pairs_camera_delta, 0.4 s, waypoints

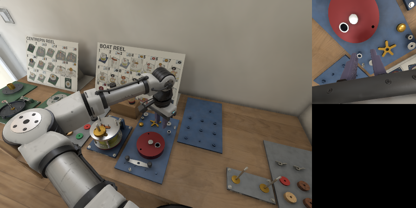R 22 82 647, -1 74 68, -72 -47 51, 29. Base. Head 18 43. Camera 602, 0 -73 -68

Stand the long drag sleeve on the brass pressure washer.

position x=+41 y=+33 z=+42 rotation rx=+0.3 ry=-0.3 rz=-0.8 | base forward=+0 left=+0 turn_left=+0.0 | head pan=-0.1 tilt=+0.0
